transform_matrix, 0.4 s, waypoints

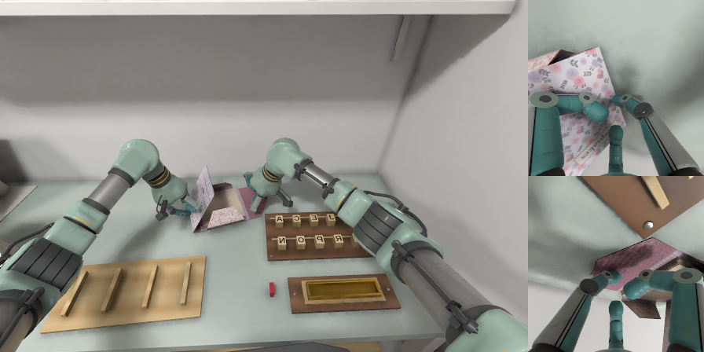R 695 -40 15, 34 29 -89, -22 95 23, 9, tips 0 0 146, 17 10 109, -16 10 109. L 651 168 20, 15 -27 -95, -45 84 -30, 11, tips 0 2 148, 17 -9 108, -16 -10 108. Base. Camera 110 -8 565, 78 -8 -62, -10 -100 0
right matrix: -0.915 -0.215 0.343 0.695 -0.115 0.950 0.290 -0.040 -0.388 0.226 -0.894 0.015; gripper: 0.009; thumb: 0.000 0.000 0.146; index: 0.017 0.010 0.109; middle: -0.016 0.010 0.109
left matrix: -0.880 -0.452 0.146 0.651 -0.475 0.839 -0.266 0.168 -0.003 -0.303 -0.953 0.020; gripper: 0.011; thumb: 0.000 0.002 0.148; index: 0.017 -0.009 0.108; middle: -0.016 -0.010 0.108
base: 0.000 0.000 0.000

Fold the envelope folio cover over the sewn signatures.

right matrix: -0.918 -0.213 0.334 0.694 -0.119 0.952 0.282 -0.040 -0.378 0.219 -0.899 0.005; gripper: 0.019; thumb: 0.000 -0.014 0.152
left matrix: -0.881 -0.451 0.146 0.654 -0.474 0.839 -0.269 0.159 -0.001 -0.306 -0.952 0.029; thumb: 0.000 -0.002 0.146; index: 0.017 -0.010 0.109; middle: -0.017 -0.010 0.108
